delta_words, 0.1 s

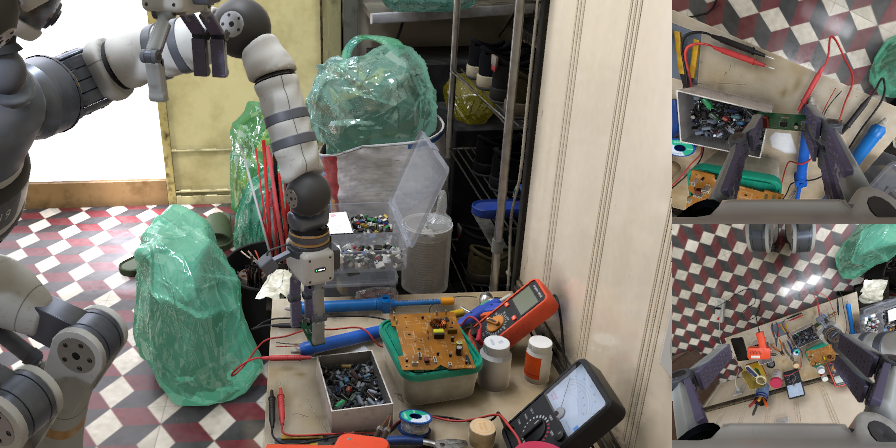R -182 200 848, 0 100 0, 29 0 96, 120. L -48 630 996, -1 100 -2, -42 1 91, 51. Camera 722, 0 41 91, 100 1 0

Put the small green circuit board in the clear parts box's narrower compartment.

R right 0 L right 12 up 19 away 39 ccw 9 tipleft 1 close 10
